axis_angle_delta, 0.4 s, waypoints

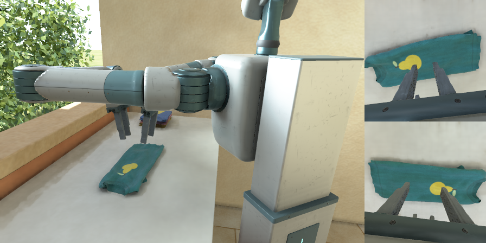R 418 264 938, 9 14 -99, -80 60 1, 77. L 471 349 938, -9 -13 -99, 80 -60 1, 38. Base. Camera -531 534 1339, 86 -39 -32, -40 -91 3

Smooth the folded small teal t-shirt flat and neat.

right position: 0.1 0.7 -3.8; rotation: -0.32 -0.52 0.79 0.3; gripper: 6.6
left position: -0.5 -0.3 -3.8; rotation: 0.37 -0.22 -0.90 0.1; gripper: 4.4
base: 0.0 0.0 0.0
